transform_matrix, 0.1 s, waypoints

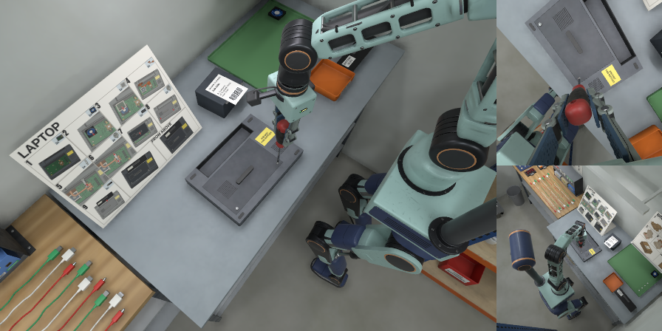R 370 174 199, 0 -1 -100, 92 -38 0, 31. Base. Camera 179 574 884, 27 -36 -89, -79 -61 0
matrix: 0.381 0.925 -0.004 0.370 0.925 -0.381 -0.006 0.174 -0.007 -0.002 -1.000 0.199; gripper: 0.031
base: 0.000 0.000 0.000

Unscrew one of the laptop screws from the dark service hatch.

matrix: 0.894 0.448 -0.007 0.369 0.448 -0.894 -0.003 0.176 -0.008 -0.001 -1.000 0.199; gripper: 0.000
base: 0.000 -0.001 0.000
